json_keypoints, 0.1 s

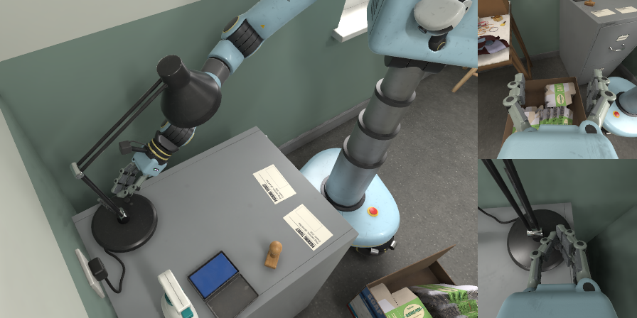R 483 -720 67, 55 -57 -61, -72 -69 -1, 0. L 447 340 69, 43 -81 -40, -89 -45 -5, 104. Camera 923 -366 876, -60 -7 -79, -18 98 5
{"right": {"points": [417.4, -651.7, 140.5, 490.5, -712.9, 66.9, 476.0, -726.7, 66.7]}, "left": {"points": [395.4, 437.2, 117.2, 392.3, 312.1, 66.3, 502.7, 368.4, 72.5]}}

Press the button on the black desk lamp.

{"right": {"points": [417.0, -652.2, 136.0, 489.9, -713.6, 62.5, 475.4, -727.4, 62.3]}, "left": {"points": [395.3, 437.3, 117.2, 392.3, 312.2, 66.3, 502.6, 368.5, 72.5]}}
